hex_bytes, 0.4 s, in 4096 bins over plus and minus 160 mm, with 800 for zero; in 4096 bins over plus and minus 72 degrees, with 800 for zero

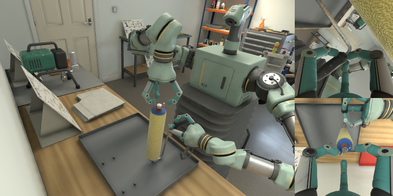R 58 329 550, 0 100 0, 16 0 -99, 40, tips 0 -22 132, 33 19 136, -22 13 133. L 138 484 625, -63 12 77, -77 -25 -59, 21, tips 0 16 128, 22 -9 132, -16 -4 130. Base. Camera 654, 3 50 87, 100 -6 0

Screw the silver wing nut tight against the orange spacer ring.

8047F88077FF8032C9CCE80080080073776D7D3800800800800800800800800800F47800800800800800800800800800800800800
